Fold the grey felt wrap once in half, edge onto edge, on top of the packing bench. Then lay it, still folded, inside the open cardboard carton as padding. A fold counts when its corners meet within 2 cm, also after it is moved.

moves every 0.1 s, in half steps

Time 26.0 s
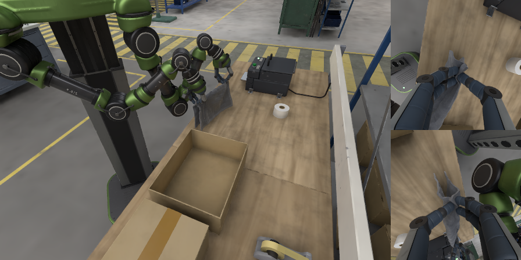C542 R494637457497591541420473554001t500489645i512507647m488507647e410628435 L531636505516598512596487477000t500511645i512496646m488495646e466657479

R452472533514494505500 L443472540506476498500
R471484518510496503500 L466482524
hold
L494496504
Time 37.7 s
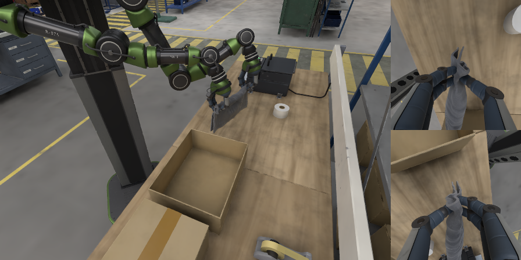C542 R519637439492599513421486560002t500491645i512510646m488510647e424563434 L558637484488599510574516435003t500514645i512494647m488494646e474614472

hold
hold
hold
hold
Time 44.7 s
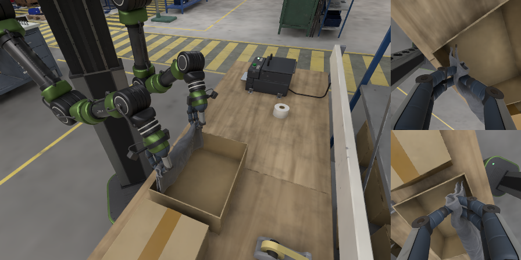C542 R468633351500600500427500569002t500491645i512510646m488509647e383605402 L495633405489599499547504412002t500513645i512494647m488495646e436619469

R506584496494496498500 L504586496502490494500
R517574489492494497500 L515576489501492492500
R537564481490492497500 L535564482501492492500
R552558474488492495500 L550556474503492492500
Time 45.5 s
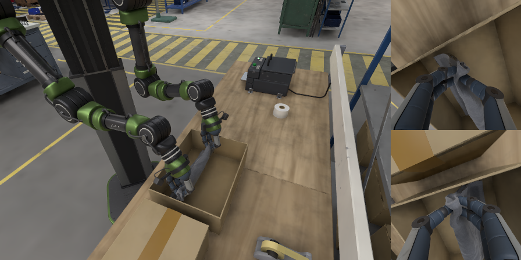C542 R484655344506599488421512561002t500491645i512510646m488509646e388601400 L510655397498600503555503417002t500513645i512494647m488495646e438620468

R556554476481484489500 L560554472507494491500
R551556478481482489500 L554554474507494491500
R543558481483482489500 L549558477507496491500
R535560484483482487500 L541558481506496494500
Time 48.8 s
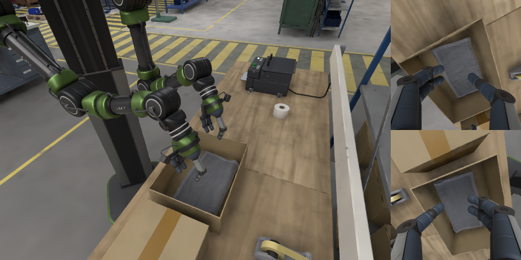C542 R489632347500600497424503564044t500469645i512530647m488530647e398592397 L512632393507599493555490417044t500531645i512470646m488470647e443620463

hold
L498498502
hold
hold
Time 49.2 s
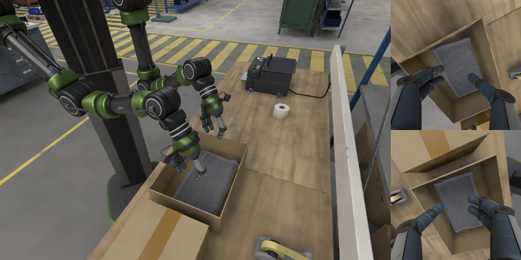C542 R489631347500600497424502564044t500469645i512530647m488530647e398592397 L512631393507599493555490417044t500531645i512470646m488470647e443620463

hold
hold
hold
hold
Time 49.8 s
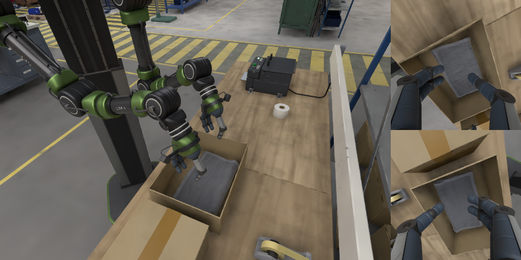C542 R489632347500600497424502564044t500469645i512530647m488530647e398592397 L512631393507599493555490417044t500531645i512470646m488470647e443620463

done
